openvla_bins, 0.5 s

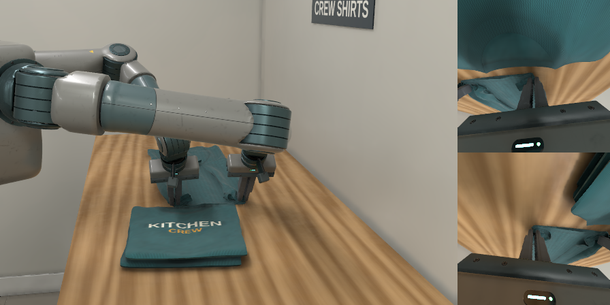R 41 126 1651, -14 64 75, -98 -1 -17, 6. L -155 135 1615, -6 64 77, -98 9 -16, 6. Base. Camera 564, 0 -97 -26

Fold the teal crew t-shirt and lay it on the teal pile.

127 122 129 123 127 127 12 127 122 129 123 129 127 0 128 128 128
